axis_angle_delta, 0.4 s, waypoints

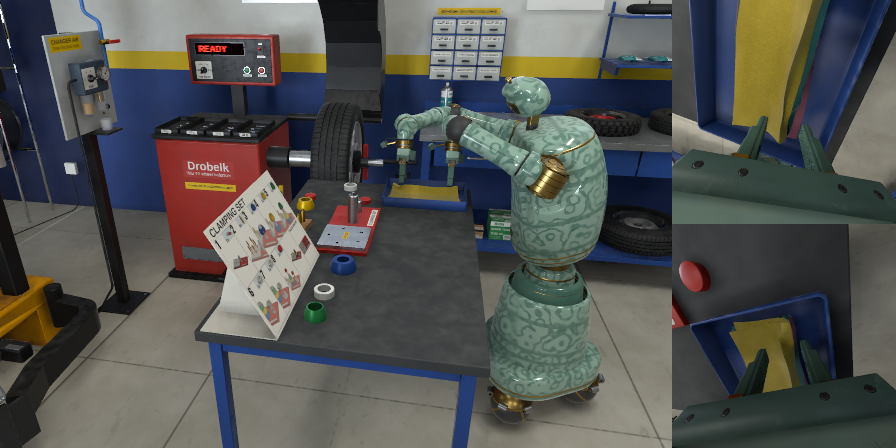R 583 -108 57, 1 27 -96, -3 -96 -27, 45. L 398 -105 57, 1 27 -96, -3 -96 -27, 45. Base. Camera 484 1793 723, 17 -89 -41, -98 -19 -1

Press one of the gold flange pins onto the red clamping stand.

right position: 0.1 1.3 4.6; rotation: -1.00 0.02 0.00 11.1; gripper: 6.0
left position: 0.1 1.3 4.5; rotation: -1.00 0.01 0.00 11.3; gripper: 6.0
